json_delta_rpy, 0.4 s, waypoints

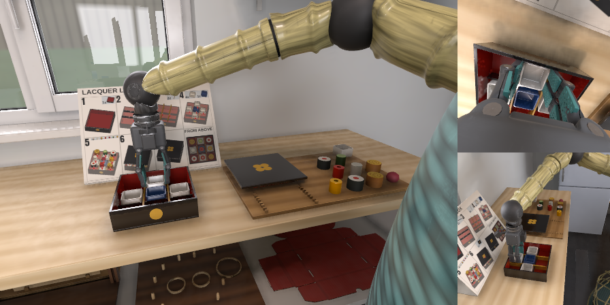R 678 369 49, 0 0 -100, 14 -99 0, 48. Base. Camera 29 233 356, 93 -10 -36, -11 -99 -3

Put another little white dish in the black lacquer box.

{"arm": {"position": {"x": -0.1, "y": -0.5, "z": -4.0}, "rotation": {"roll": -0.3, "pitch": 0.1, "yaw": 0.0}, "grip": 0.57}}
